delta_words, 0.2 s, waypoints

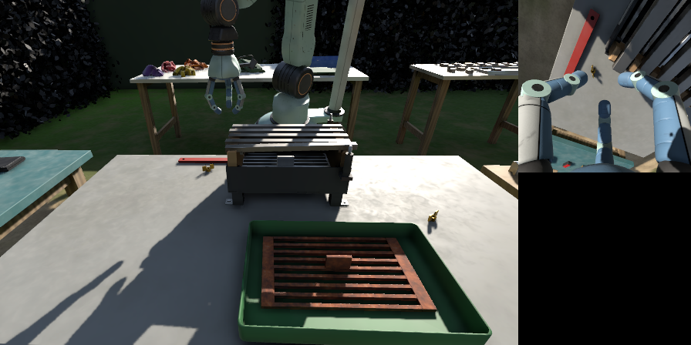R -99 228 787, 0 100 4, -4 4 -100, 43, tips 0 -32 147, 24 14 147, -24 14 147. Base. Camera 451, -1 50 87, 100 2 0

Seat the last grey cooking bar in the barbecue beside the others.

R right 35 up 7 near 37 tipaway 0 close 11t500505500i499500500m501499500
